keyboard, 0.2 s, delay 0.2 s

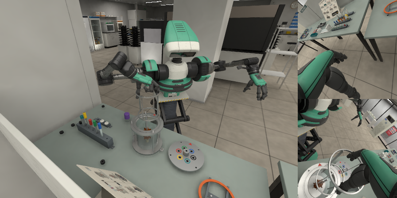R -16 336 617, 8 100 1, 97 -8 22, 91, tips 14 -2 126, 24 104 125, 6 103 126, -10 40 66, -22 39 60. L 692 440 798, 0 100 0, -22 0 98, 96, tips 15 12 123, 21 -106 124, 4 -106 125, -13 -107 122, -28 -104 102. Base. Camera 703, 0 51 86, 100 1 0

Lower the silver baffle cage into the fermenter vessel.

R> a3 f18 w2 e1 j1 z5 thumb 0 1 1
